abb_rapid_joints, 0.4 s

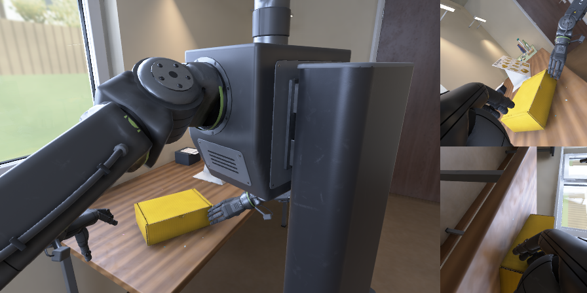R joints -25 31 -21 111 -138 20 90, 359 -148 31, 74 -8 -67, 10 99 0, 80, tips 13 -6 104, 17 86 105, 3 86 105, -10 87 102, -24 85 87. L joints -47 60 18 120 120 -42 -83, 316 269 172, 20 -37 -91, -43 80 -42, 80, tips 13 7 104, 18 -86 105, 4 -86 105, -10 -86 102, -23 -85 87. Torso joints 809. Base. Camera -259 385 552, 73 -62 -29, -65 -76 -1
T_ROB_R: MoveAbsJ [-24.7,31.5,-21.4,111.3,-138.2,20.3,89.8], vmax, fine, tool0;
T_ROB_R: g_MoveTo 79.5;
T_ROB_R: Set_thumb [12.8,-6.5,104.5];
T_ROB_R: Set_index [17.5,85.6,105.4];
T_ROB_R: Set_middle [3.5,85.7,105.3];
T_ROB_R: Set_ring [-10.3,86.7,102.2];
T_ROB_R: Set_little [-23.6,85.4,87.1];
T_ROB_L: MoveAbsJ [-47.1,59.7,17.9,119.9,120.2,-41.9,-82.7], vmax, fine, tool0;
T_ROB_L: g_MoveTo 79.8;
T_ROB_L: Set_thumb [12.6,6.6,104.4];
T_ROB_L: Set_index [17.6,-85.7,105.4];
T_ROB_L: Set_middle [3.5,-85.9,105.3];
T_ROB_L: Set_ring [-10.4,-86.2,102.0];
T_ROB_L: Set_little [-23.2,-85.2,87.3];
Set_torso [809.3];
Set_base [0.0,0.0,0.0];

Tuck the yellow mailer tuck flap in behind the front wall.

T_ROB_R: MoveAbsJ [-5.9,49.4,-40.8,104.6,-109.9,11.8,77.8], vmax, fine, tool0;
T_ROB_R: g_MoveTo 79.2;
T_ROB_R: Set_thumb [13.0,-5.8,104.6];
T_ROB_R: Set_index [17.4,85.7,105.4];
T_ROB_R: Set_middle [3.0,85.5,105.4];
T_ROB_R: Set_ring [-10.7,85.7,102.1];
T_ROB_R: Set_little [-23.6,85.0,88.0];
T_ROB_L: Set_thumb [13.0,6.3,104.2];
T_ROB_L: Set_index [17.2,-85.4,105.4];
T_ROB_L: Set_middle [3.6,-85.9,105.3];
T_ROB_L: Set_ring [-10.4,-86.5,102.0];
T_ROB_L: Set_little [-23.9,-86.0,87.2];
Set_base [0.0,0.1,0.0];
